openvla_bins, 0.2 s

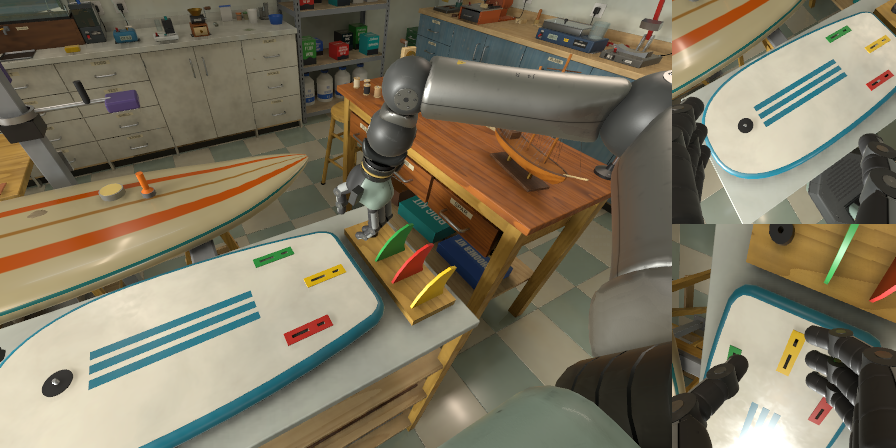R 45 -10 691, -18 58 80, 75 60 -27, 49, tips 0 -41 145, 23 26 147, 0 26 147, -23 26 147. L -396 108 296, 6 13 99, 98 15 -8, 126, tips 0 76 145, 23 -74 147, 0 -74 147, -23 -74 147. Base. Head -27 43. Camera 653, 0 -73 -69

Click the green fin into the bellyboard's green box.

161 127 142 108 161 144 72 128 134 128 128 126 128 128 126 128 128 126 128 128 128 128 128 128 128 255 128 128 128 128 128 128 128 128 128 128 128 128 128 128 128 128 128
